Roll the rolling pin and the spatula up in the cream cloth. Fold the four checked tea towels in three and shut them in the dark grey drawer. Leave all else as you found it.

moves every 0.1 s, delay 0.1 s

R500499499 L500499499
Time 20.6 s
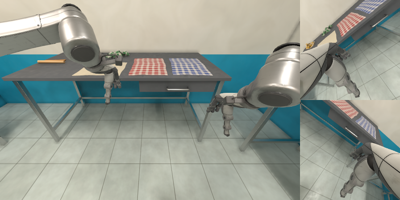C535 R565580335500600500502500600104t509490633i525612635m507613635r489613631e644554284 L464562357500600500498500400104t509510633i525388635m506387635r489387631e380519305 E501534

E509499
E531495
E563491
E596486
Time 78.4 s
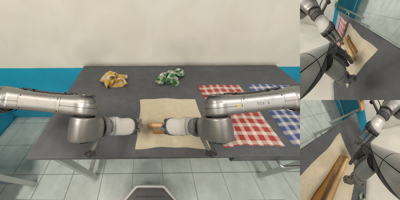C549 R525625322500582557400500500024t514523634i516579635m506547580r489544572e632558304 L478625322500582557400501499037t514476635i525421636m506424635r489423631e370559303 E500548

Lt495529499i495473499m500526460r500534461
Lt496525497i494477496m501515460r501524451
Li496488497m501504476r501508461
Lm501502490
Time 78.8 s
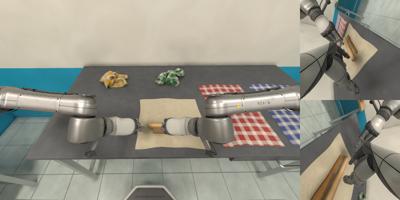C549 R525625322500582557400500500024t514523634i516579635m506547580r489544572e632558304 L478625322500582557400501499069t509507634i518391635m506452589r489458584e370559303 E500548

Lm500501494r500499493
Li499500500m500500495
B498497500
B492487500
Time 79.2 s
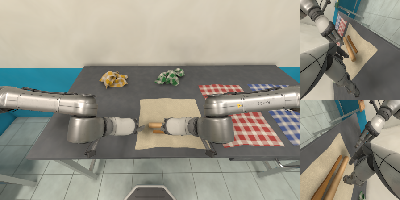C549 R525625322500582557400500500024t514523634i516579635m506547580r489544572e632558304 L478625322500582557400501499073t509510633i516388634m507453581r489457572e370559303 E500548

B485473499
L504498497 B478461499
B474455499
B474455499
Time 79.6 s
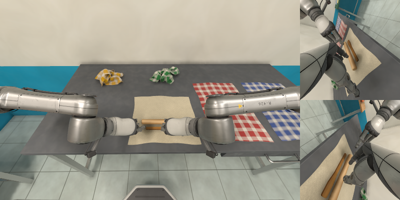C549 R525625321500582557400500500024t514523634i516579635m506547580r489544572e631557304 L478625321500582557400501499073t509510633i516388634m507453580r489457572e369559304 E500548

B477460499
L496501501500500500500 B483470499
B491484500
hold
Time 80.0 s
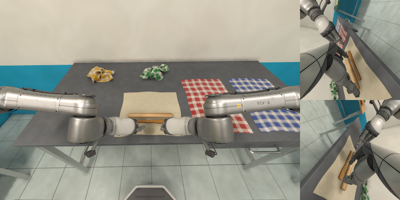C548 R524625323499582558400499500024t514523634i516579635m506547580r489544572e629558305 L477625322500582558400500499073t509510633i516388634m507453580r489457572e367559305 E500548

hold
hold
hold
hold
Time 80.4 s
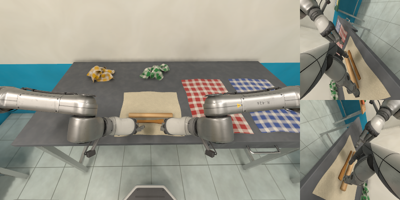C549 R525625322500582557400500500024t514523634i516579635m506547580r489544572e633558304 L478625322500582557400501499073t509510633i516388634m507453580r489457572e371559303 E500548

hold
hold
hold
hold
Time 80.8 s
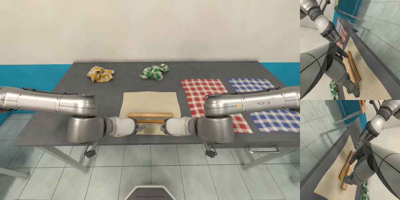C549 R525625322500582557400500500024t514523634i516579635m506547580r489544572e632558304 L477625322500582557400500499073t509510633i516388634m507453580r489457572e370559303 E500548

Lt500498500
R500500499499500500500 L500500499499500500500t500497501i500503501
R500502499498500500500 L499502499498500500500t500491502i500508502m500500499r500500499
R500503500498500500500 L499503500498500500500t500498500i500501500m500500501
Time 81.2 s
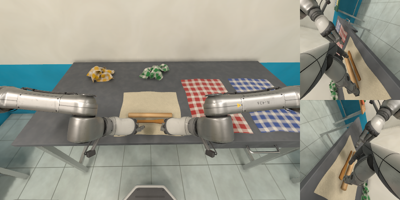C549 R524625322500583556400500500024t514523634i516579635m506547580r489544572e632557304 L477625322500583556400500499070t509508634i516390635m507453580r489457572e370559303 E500548

R500503500498500500500 L498503500498500500500t500497500i500501500m500500501
R500503500497500500500 L498503500497500500500t500499499i500503500e501492502
R500504499497500500500t500501500i500499500e497496503 L498504500497500500500t501496499i500508500r500500501
R501505499498500500500t500504499i500496499m500500499r500500499e498495503 L498505500497500500500t501494500i500509500
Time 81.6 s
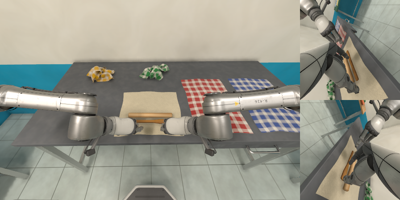C549 R525627322500585553400500500024t514523634i517579635m506547580r489544572e632557304 L477627322500585553400500499062t510502634i516395636m507453581r489457571e370557303 E500548

R501505499498500500500t500501500i500499500m501500500 L498505499498500500500i500504500
R500505500497500500500m500500501 L497505499498500500500t501495500i500504500e500495501
R500505500497499500500m500500501 L497505499497500500500t501494500i500506500e502493502
R500506499497499500500r500500501 L498505500497500500500t501492500i500509500e502495502
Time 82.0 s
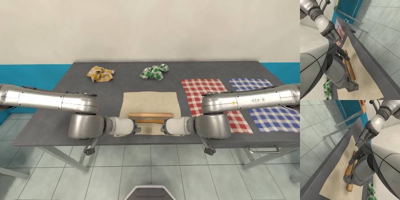C549 R525629322500587550400500500022t514524634i517578635m507547580r489544571e631556305 L475629322500587550400501499051t511496634i516403636m507453581r489457572e370556303 E500548

R501506499498500500500e497497504 L498506500498500500500t501495500i500505500e502496501
R500506499498500500500 L498506500498500500500t501494500i500504500
R500505500498500500500i500499500 L498506500497500500500t501495500i500506500
R500506500497500500500t500504499i500497499m500500499r500500499 L499506500497500500500t501493500i500505500
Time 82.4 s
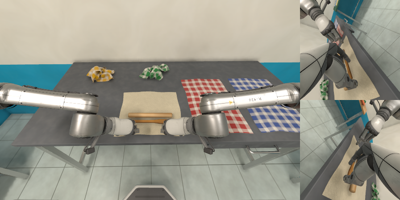C549 R525632322499588547400500499022t514524634i517578635m507547580r489544572e630555306 L475632322500588547400500499040t512488634i516411636m507453581r489457572e370554304 E500548

R500506500497500500500t500501500i500499500m500501500e497495505 L499506499498500500500t501492500i500505500
R500506499497500500500m500501500 L499506499498500500500t501492500i500505500e503496504
R500506499m500500501 L499506500497500500500t501493500i500505500
R500506499499500500500r500500501e496499504 L500506499t500499500i500506500
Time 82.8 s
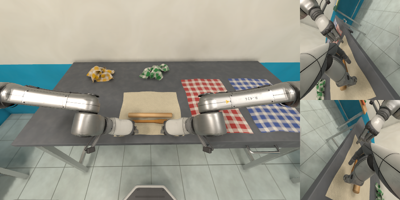C549 R525635322500590543400500499021t514525634i517577635m507548580r489544571e629554307 L474635322500590543400500499027t514479634i516418636m507453581r489457572e371554304 E500548

R500507499e495497505 L501506499t500498500e504500505
R500507498e495499505 L500507499t500496499i500507499m500500499r500500499e505498505
R500507498e496500504 L500507499t501484497i502516496m500500497r500500497e504499505
R500506498e497502503 L500506498t500499500i499500500m500499500r501500500e504503502
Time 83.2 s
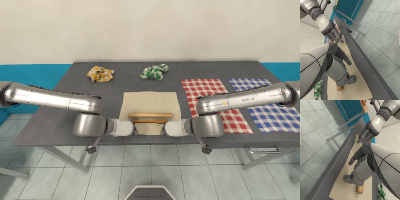C549 R525639322500591543400500499021t514525634i517577635m507547581r489544572e628554309 L474639322500591542400501499019t515474634i517425635m507453580r489457571e372553306 E500548

R500505499e499503501 L500504498i499495501m500500501e502504501
Re499502500 L500502499e502503501
R500500499 Le501500501
Li500499500
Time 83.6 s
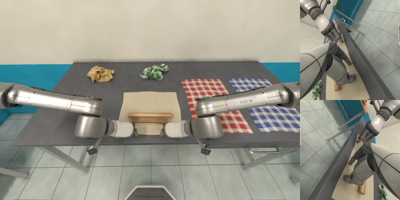C549 R525640322499591543400500499021t514525634i517577635m507547581r489544572e627555309 L474640322500591542400500499020t514475634i516424635m507453580r490457571e372554307 E500548

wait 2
R500500499 L500500499
R500501499 L500502499
R500502499 L500502499
R500502499 L500502499
hold
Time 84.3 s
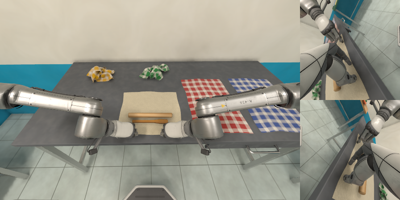C549 R525641322500591543400500499021t514525634i517577635m507547581r489544572e627556309 L474641322500591542400500499020t514475634i517424635m507453580r490457571e372555307 E500548

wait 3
Ri499500500
R500501499t500502500i499499500 L500501499t500499500i500501500
Rt500503500i500498500m500500499 L501501499t500497500i500502500
R499501500t501511498i502490498m500500498r500500498 Lt501489498i502511498m500500498r499500498
Rt502525493i504475493m500500496r500500497 L501501499t502476493i503523493m500500496r499500497
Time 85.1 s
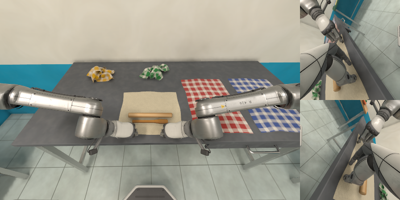C548 R525641322499590543400500499019t515526634i516577635m507547580r489544572e627556309 L474641322500591542400501499019t515474634i516425635m507453580r490457571e372555307 E500548

R499501499t504536485i506463485r500500497 L501501499t504465486i506535485r500500497
R498500499t503532485i505469485m500500497r500500497 L502500499t503468485i505530485m500500497r500500497
Rt501519491i503483492m500500497r500500497 L502499499t501481492i503517493m500500497r500500497
R499499499t497486505i497514505m500500504r500500503 L502499499t497514505i497485506m500500504r500500504
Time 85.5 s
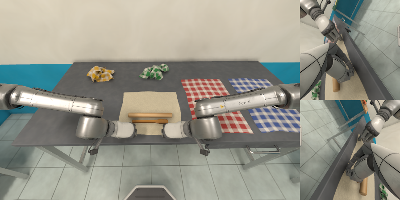C549 R524642322499591543400500499000t518546629i519556630m507547576r489544568e627557309 L475642322500591542400501499000t518454629i519444630m507453576r489456568e373556307 E500548

R498499499t497489504i498511504 Lt497512505i497489505
R498499499t499503500i500498500m500500502r500500502 L501500499t498513504r500500504
R499500499t502523491i504477490m500500497r500500497 L501501499t498511502i499499502
R499500499t504535481i507466481 Lt499507501
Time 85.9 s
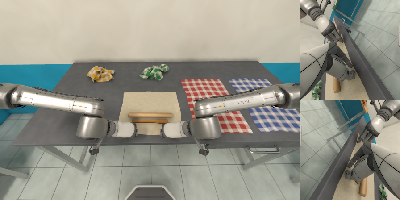C548 R524642322500590543400500499000t517539633i517563634m507547579r489544570e626557310 L475641322500591542400501499003t516462633i517434635m507453580r489457571e373556308 E500548

R498500499t502526486i505476486m500500497r500500497 L501502500t500501500i500502500
Rt502525487i505476487m500500497r500500497 L501502500t501495500
R498499499t498490504i498509504m500500504r500500504 Lt501494500i500502500
Rt499493504i499507504 L500502499t501495500
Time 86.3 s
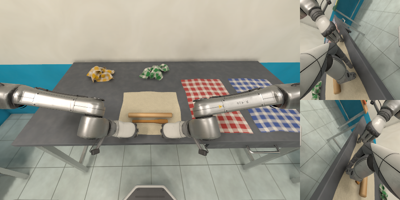C549 R523642322500590543400500499000t518547630i518557632m507547575r489544566e626558311 L476641322501591542400501500006t516467634i517437635m507453580r489457571e374556308 E500548

Rt499496503i499504503 L501502499t501494500i500504500
R499501500t500500502i500500502 Lt501495500i501505500
R498501500t500502501i500498501 L501502499t501495500i501505500
Rt500504500i500496500 Lt501494500i501505500
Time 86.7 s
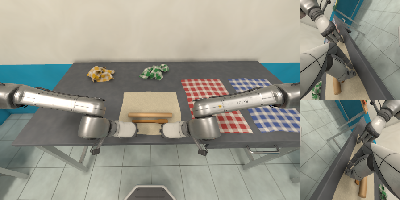C548 R523641322499590543400500499000t517542634i517560635m507547580r489544571e625558311 L477641322500591542400501499000t516462635i517440636m507453580r489457571e374557309 E500548

Rt501506498i501494498 Lt501494500
Rt503523491i504479491m500500498r500500498 Lt501494499i500503499
Rt505537481i507467481m500500496r500500497 Lt502480492i503519492m500500499r500500498
Rt506543475i509462475r500500497 Lt501487496i501508497m500500497r500500497
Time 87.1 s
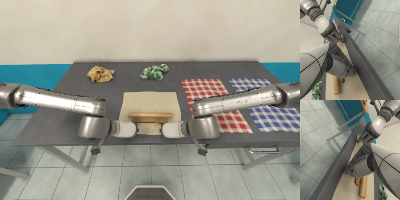C548 R522641322500590543400500499000t517544634i518555635m507547579r489544570e625558311 L477641322500591542400500499000t517459635i518445635m507453580r489457571e375557309 E500548

Rt506542475m500500497r500500497 Lt501489497i500503499m500500498
Rt506542475m500500497r500500497 Lt502484495i501508497m500500498
Rt506541475m500500497r500500497 Lt507453473i509540473m500500497r500499497
Rt508537478i508466478m500500497r500501497 Lt504464483i506530483m500500497r500500497
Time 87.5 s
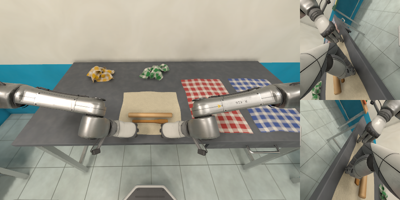C548 R522641322500590543400500499000t518545634i518554634m507547575r489544566e625558311 L477641322500591542400500499000t517458635i518446635m507453577r489457569e375557309 E500548

Rt506530484i506473484m500500497r500501497 Lt502488496i501507497m500500497r500500497
Rt509539476i509464475m500500497r500501497 Lt503484494i502510495m500500497r500499497
Rm500500497r500501497 Lt505474488i504521489m500500497r500499497
Rt509540476m500500497 L500502499t506471485i505525486m500500497r500499497
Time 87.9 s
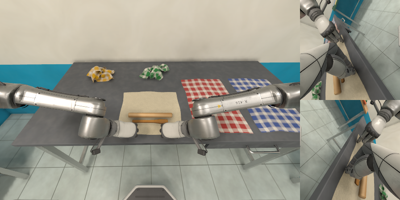C548 R522641322500590543400500499000t518545634i518554634m507547571r489545562e625558311 L477641322500591542400500499000t517457635i519446635m507453573r489456565e375557309 E500548

R501498500m500501498r500501499 L500499500t509458475i508538474m500500497r500499497
R501495500t506541476i509463475r500501499 L500496500t509457475i509539474m500500497
R500491500t506541476m500501499 L500492500m500499498r500499498
R500489499t506541476r500501500 L500490499r500499499
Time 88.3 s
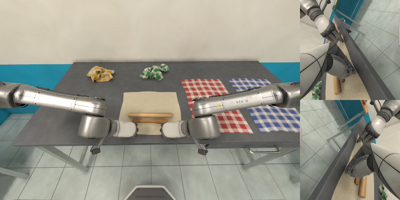C549 R522641322500591542400500499000t518545634i518554634m507548568r489546560e625557311 L477641322500591542400500499000t518456634i518447635m507453569r489454561e375556308 E500548

R500491499t506541476 L500490499m500499499
R500493500t506541476 L500493499i509541473m500499499
Rt506541476 L500496500t506458475
Rt506541476 Lt508462478i508538476m500499499r500499499
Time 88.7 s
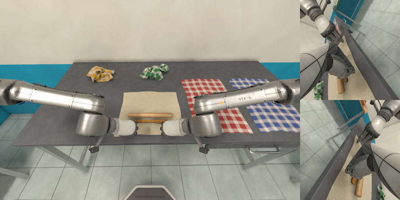C549 R522637322500590543400500499000t518545634i518554634m507549567r489547560e625554311 L477637323500591542400500499000t518454634i518445635m507452568r489453560e374553309 E500548

Rt507533481i507469481m500501498r500501498 Lt507470484i507531483m500499497r500499498
Rt505526487i505477487m500501497 Lt505478489i505523489r500499498
Rt504517492i503485493r500501498 Lt503486493i503514494m500499497r500499498
Rt502508496i502494497m500501497r500501498 Lt501495497i502505498m500499498r500499498
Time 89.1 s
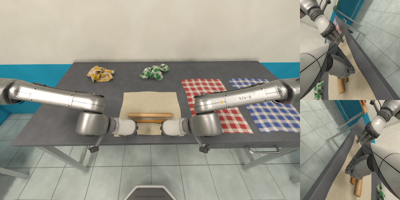C549 R522637322500590543400500499000t518545634i518555634m507550566r489548559e625553311 L477637323500591542400500499000t518455634i518445635m507450565r489453558e374552309 E500548

R502499502t501506496i501495498m500500499r500500499 L498500502t501496497i501503499m500500499r500500499e503494502
R507499507t500501498i499500500m500499505r500498504e499483502 L493500507t500501498i499497500m500501505r500502505e501483503
R513499513t499493500i498508502m500498510r500497507e498472503 L488499512t499507500i498491502m500502510r500503510e501476502
R516499519t498491501i498510502m499498512r500497509e499469501 L484499516t498509500i498489501m500502511r500503511e501474500
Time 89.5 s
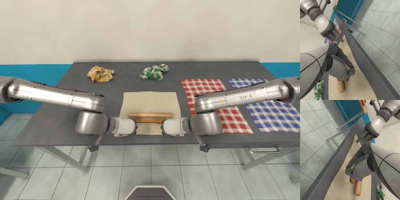C549 R524637324499591543400500499000t518544632i519556635m507549565r489547559e625551311 L475637324500591542400500499000t517457633i519444635m507450565r489454558e374549309 E500548

R518500520t498491501i498510501m499499507r500499506e498470501 L482499518i498491501r500500507e502470500
R518500520t499496501r500499506e496470501 L482500518t499504501i499496500m500500504r500500505e504471502
R516500517t499497501i499505500m500500502e495476502 L485500516t499502501i499496500e506479502
R512500512t500499500m500500502r500500503e496484501 L489500512m500500502e504486502
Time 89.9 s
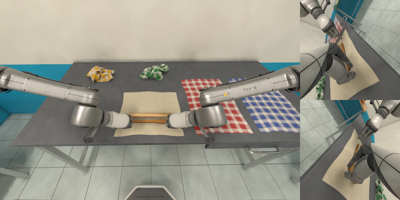C549 R531637332499590543400500499007t516534633i517567636m506547576r489544568e625538311 L468637332500591542400501500007t516466633i517433637m507452576r489456570e375538309 E500548

R507501507m500500502e497493502 L493501506m500500502e503493501
R502503502t500501500i500501500m500500502e498501502 L497503502t500499500m500500502e504500503
R500506499e498505503 L500506499m500500502
R500507499e497509503 L501507498
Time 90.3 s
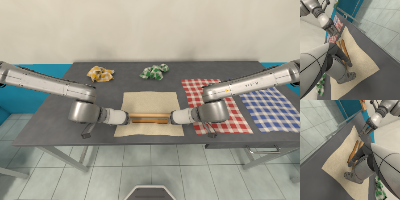C549 R534638336499591543400500499009t516534634i516570636m507548579r489544571e624534311 L465638336500591542400501499010t516467634i517431637m507452579r489456571e375534309 E500548

R500508499e500507502 L500508499m500501501
R500507498e499507502 L500507499
R500504499e498506502 L500504499t500499501
R500501499e498501502 L500502499
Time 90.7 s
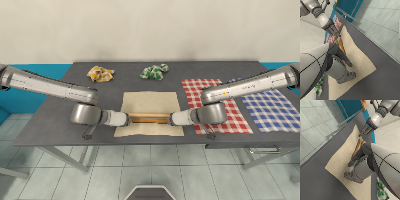C549 R534641336500591542400500499008t516534634i517570636m507547580r489544571e624537311 L465641335500591542400501499008t516466634i517431636m507453580r489456571e375537309 E500548

Re499501501 Lt500499500i500501499
Ri500499500
Ri500498500 Li501502500
Lt500499500i500501500
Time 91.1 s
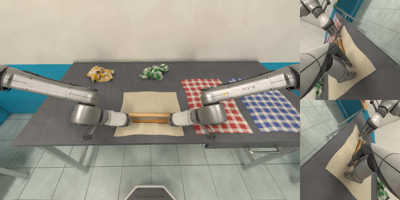C549 R534641336499590543400500499008t516534634i516570636m507547580r489544571e625538312 L465641336500591542400501499008t516466634i516431636m507453580r489456571e375538309 E500548

R500501498t500501500i500497499 L500501498t501493498i501506498m500500499r500500499
R500501496i501497499 L499501496t502488497i502511497m500500496r500500497
R500500494i501497499 L499501494i502511497
R500500493i501497499 L500500493t501491497i501508497m500500496r500500497
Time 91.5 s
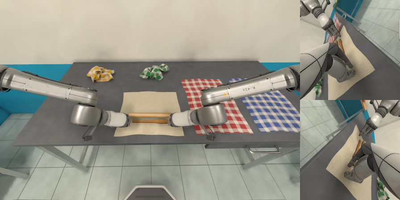C549 R534641335499590543400500499006t516535634i517567636m507547580r489544571e625539311 L465641335500591542400501499000t517458632i518440634m507453577r489456569e375538309 E500548

R500500493 L501500492t500498499i500502499m500500497r500500497
R501500493i500499500 L501500492t500502501i500499501m500500497r500500497
R500500493i500501500 L500500493t498510503i499491503m499499504r500501504
R500500493t501506499i500497499m500500499r500500499 L500500494t498511503m499498504
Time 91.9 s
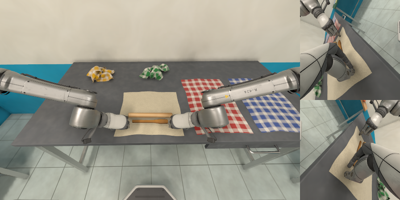C549 R534641333499590543400500499005t516535634i517565635m507547580r489544571e626540310 L465641332500591542400500499000t518457632i518441633m507453574r489456566e374540308 E500548

R500500493t502512497i501491497m500500496r500500497 L500500493t498511502i498491502m500499504
R500500493t503514496i502489496 L500501493t499508502m500500502
R500500495t499494501i499506502m500500502r500500501 L500501495t499505501i499496501
Rm500500502 L500501497m500501501
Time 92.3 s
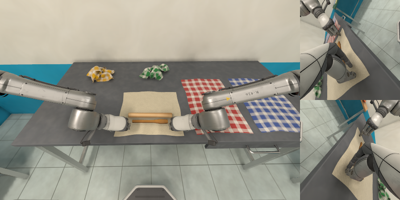C549 R534642330500591543400500499000t518545632i518558632m507548576r489544569e627541309 L465641330500591542400500499009t516468635i516433635m507452579r489457571e373541307 E500548

R500499499m500500502 Lt500501500m500501501
Rt499496501m500500502r500500501
Ri499504501 Lt500499500
Li500499500
R500502499 L500503498t500498500
R500503499 L500504498i499500500
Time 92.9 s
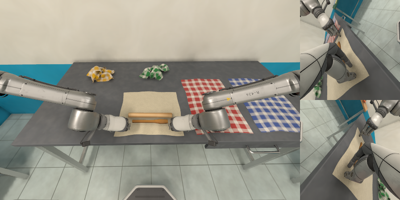C549 R534641330499590543400500499006t516534634i517566635m507547581r489544571e627541309 L465641330500591542400500499010t515468635i516432636m507453580r489457571e372541307 E500548

R500504499t500501500 L500505498t501497499i500501500
Lt501496499
R500504497 L500505496
R500504495 L499505494t501496499i500501500
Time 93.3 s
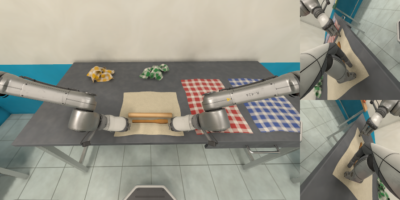C548 R534641330499590543400500499006t516534634i517566635m507547581r489544571e628542309 L465641330500590543400500499009t516468635i516433636m507453580r489457571e372541307 E500548

R500504493 L499505493t501496499
R500504493t500501500 L500505493t501496500
R500504493 L500505493i500501500
R500504494t500501500i500502501 L499505494
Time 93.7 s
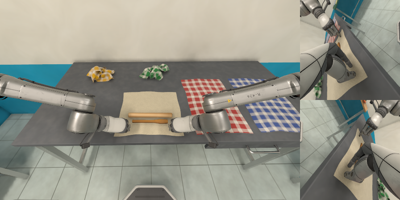C548 R534641329499590543400500499006t516535634i517567635m507547581r489544571e628543308 L465641328501590543400501499005t516464634i517434636m507453580r489457571e371542306 E500548

R500504494 L499505494t500499500
R500504494i500501501 L499505494
Lt500501500
hold
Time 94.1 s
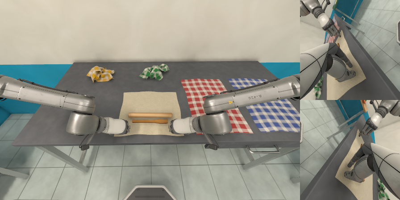C548 R534641327499590543400499499006t516535634i516568636m507547581r489544571e629544308 L465641326500590543400501499004t516463634i517434636m507453580r489457571e371543305 E500548

hold
Rt500499500i500500499 Lt500502500
R501502500 L499502499
R502497500 L497497500
R504491501i500499500 L496492501
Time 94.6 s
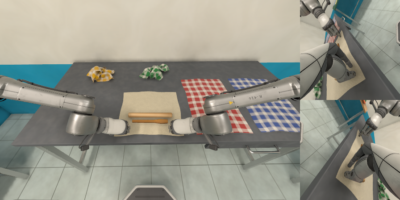C548 R534641327499590543400499499006t516536634i516568636m507548581r489544571e629543308 L465641326500590543400501499005t516464634i517434636m507453580r489457571e371543305 E500548

R505486502i500499500 L496487502
R506488502498499500500t499496500i499504500 L495488502498500501500t500503500i500497500
R508492504494499500500t499494500i500506500 L492491503495500501500t499507500i500493500
R511494506492500500500t500497500i500503500e482461511 L489493506493500500500t500503500i500497500e517462509
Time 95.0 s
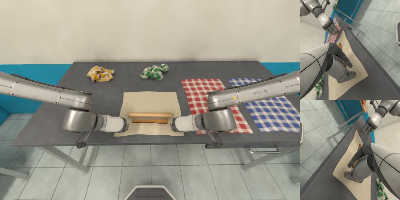C549 R536637327499591542400500499007t516534634i516567635m507548581r489544571e629536307 L463637327500591541400500499006t516466634i517433636m507453580r489457571e371536304 E500548

R514494508492501499500t499496500i500504500e476455512 L485494507492500500500t499504500i499496500e523455512
R517494507492500499500e471455512 L482495507491500500500t500502500e528455513
R519494507491500500500t499495500i500506500 L480495507491499500500t499505500i499495500
R521495508491500500500t500498500i500502500 L478495508491499500500t500502500i500498500
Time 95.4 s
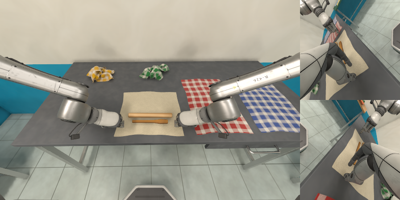C549 R542635330499595531400500499015t515529634i516573635m507548581r489544571e621519310 L457635329500595531400501500014t515471634i516428636m507453580r489457571e378520307 E500548

R523496508492500499500t499496500i499504500 L477496508492500501500t499504500i500496500
R523496508492500499500t500498500i500502500e471475509 L477496508492500501500t500502500i500498500e528475509
R521497508491500499500t499495500i500505500e480484506 L478497507491500501500t499505500i500495500e517485505
R519497507491500499500t500498500i500502500e490492502 L480497506491500501500t500502500i500498500e508492501
